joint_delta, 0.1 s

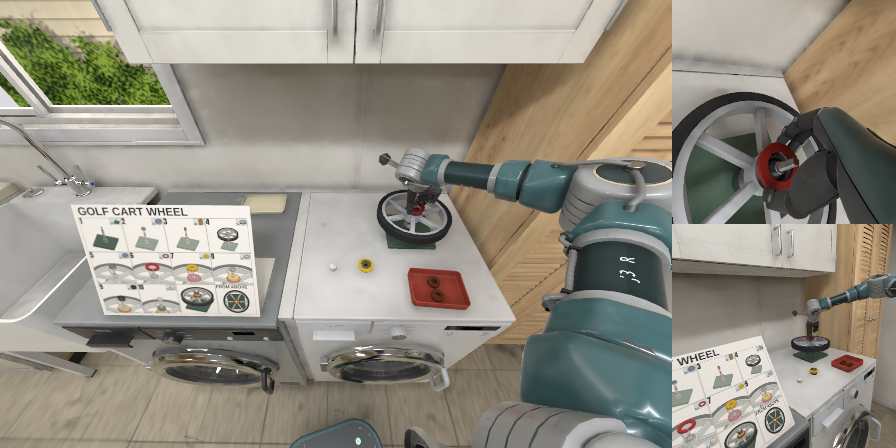R joints 102 58 -118 87 -122 77 -79, 600 -425 976, 1 -3 -100, 44 -90 3, 49, tips 15 15 124, 24 79 125, 6 79 125, -10 42 56, -22 42 51. Torso joints 729. Base. Camera 133 -27 1453, 68 -19 -71, -27 -96 0

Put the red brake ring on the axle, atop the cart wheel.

R500528497526478445437485t501512499i499494499m500495499r500500500l501499500
